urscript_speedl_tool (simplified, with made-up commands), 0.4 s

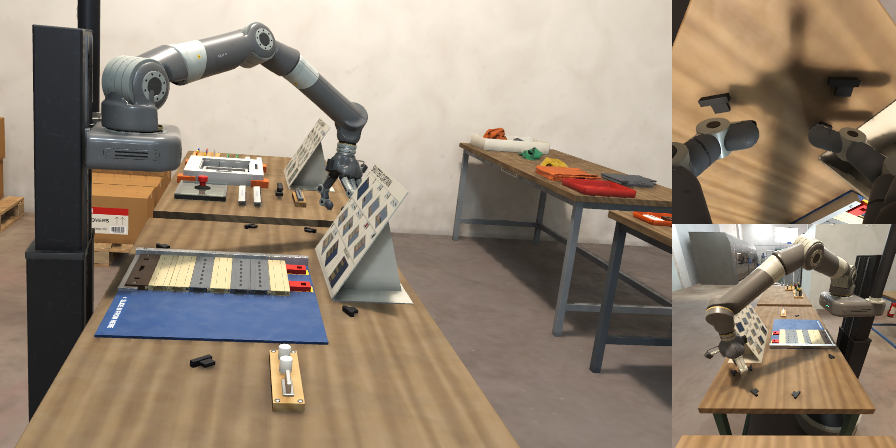R 42 458 2106, -7 99 -13, 68 -5 -73, 43, tips 0 -35 158, 30 125 157, 0 32 160, -30 125 157. Base. Camera 541, 2 23 97, 100 -9 0

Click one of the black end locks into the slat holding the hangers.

speedl(in_tool([0.053, 0.174, 0.070, 0.00, -0.01, -0.03]), a=5)
rq_move(183)
set_thumb([0.000, 0.000, 0.000])
set_index([0.000, 0.000, 0.000])
set_middle([0.000, 0.000, 0.000])
set_ring([0.000, 0.000, 0.000])
set_base([0.000, 0.000, 0.000])
